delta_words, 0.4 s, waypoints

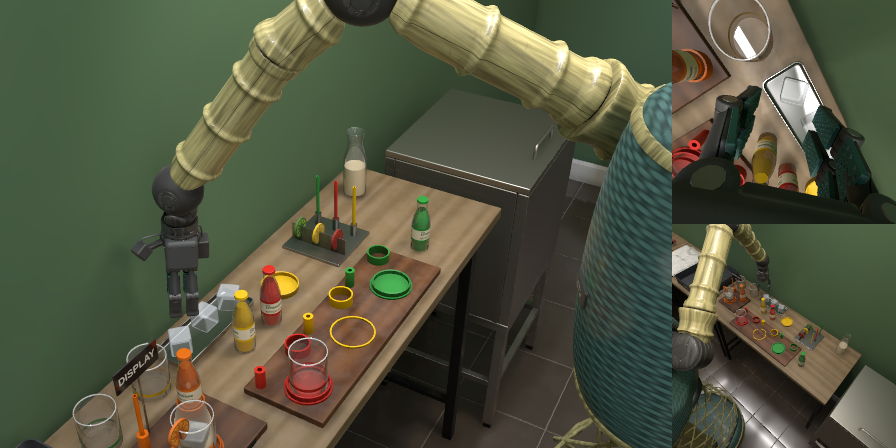R -282 959 1150, -7 100 -2, -23 0 97, 58. Base. Camera 1946, 0 57 82, 100 0 0

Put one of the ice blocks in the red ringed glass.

R left 21 down 69 away 8 ccw 2 tipleft 1 B500500500
